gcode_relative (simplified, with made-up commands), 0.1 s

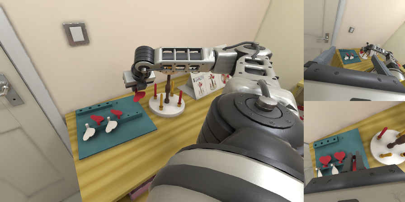R 418 -464 180, 49 -33 -80, -56 -83 0, 10. L 345 166 499, 45 -88 -17, -86 -48 20, 110. Base. Head -58 37. Camera 87 -74 486, 43 -68 -60, -84 -54 0

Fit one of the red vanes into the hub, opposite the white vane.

T1 G91 G1 X-9.2 Y-14.2 Z14.6 A0.0 B0.5 C-0.8 S0.0
